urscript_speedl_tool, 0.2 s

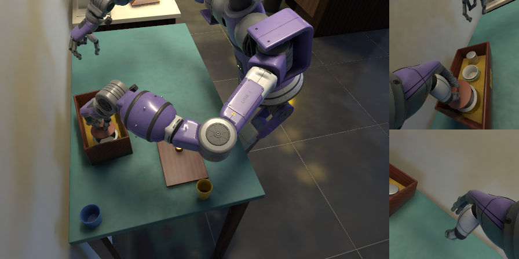R -400 667 921, 0 100 0, -93 0 -37, 51, tips 15 13 124, 24 80 125, 6 80 125, -10 40 66. L -275 696 574, 0 100 0, 88 0 -47, 9, tips 15 -34 124, 24 -58 125, 6 -58 125, -10 -43 55. Base. Camera 820, 3 77 63, 100 -4 0

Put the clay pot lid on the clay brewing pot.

speedl(in_tool([0.000, 0.000, 0.000, 0.00, 0.00, 0.00]), a=5) # right
rq_move(120) # right
set_thumb([0.000, 0.000, 0.000]) # right
set_index([0.000, 0.000, 0.000]) # right
set_middle([0.000, 0.000, 0.000]) # right
set_ring([0.000, 0.000, 0.000]) # right
speedl(in_tool([0.000, 0.000, 0.067, 0.04, -0.01, 0.00]), a=5) # left
rq_move(255) # left
set_thumb([0.000, 0.000, 0.000]) # left
set_index([0.000, 0.000, 0.000]) # left
set_middle([0.000, 0.000, 0.000]) # left
set_ring([0.000, 0.000, 0.000]) # left
set_base([0.000, 0.000, 0.00])
